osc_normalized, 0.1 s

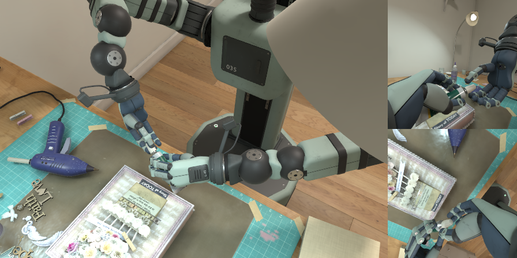R 526 -28 140, 31 87 -37, -20 -32 -92, 26, tips 13 20 105, 18 59 105, 4 59 105, -10 59 102. L 540 7 129, -6 -90 -44, -91 23 -34, 18, tips 14 -22 105, 19 -53 105, 5 -52 105, -9 -36 47. Camera 830 290 722, -53 -35 -77, -54 84 -1

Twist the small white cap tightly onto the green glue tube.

[0.000, -0.003, -0.001, -0.111, -0.278, 0.108, 0.36, 0.000, 0.000, 0.000, 0.000, 0.000, 0.000, 0.000, 0.000, 0.000, 0.000, 0.000, 0.000, 0.000, 0.000, 0.000, 0.000, 0.000, 0.000, 0.93, 0.000, 0.000, 0.000, 0.000, 0.000, 0.000, 0.000, 0.000, 0.000, 0.000, 0.000, 0.000]
